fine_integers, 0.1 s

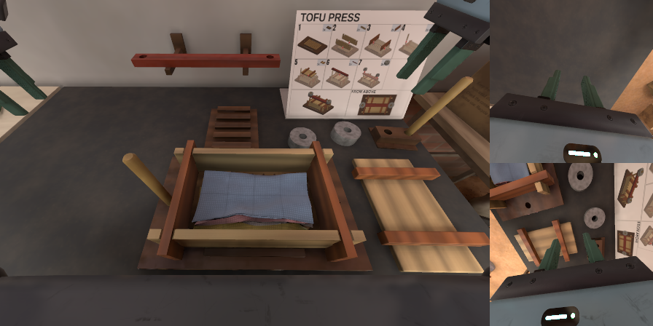R 533 -314 242, -1 10 -99, 100 -2 -1, 44. L 509 416 213, -1 -1 -100, -100 2 1, 40. Base. Head 0 55. Camera 227 0 407, 57 0 -82, 0 -100 0
53340,-31353,24168,-21885,-21373,-971,4404,50936,41625,21313,21942,-22308,11,4043,0,0,0,-9,9592

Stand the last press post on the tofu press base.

55203,-36218,23988,-21971,-21576,-687,4404,50936,41625,21253,21940,-22307,-5,4043,-3,-1,0,-18,9590
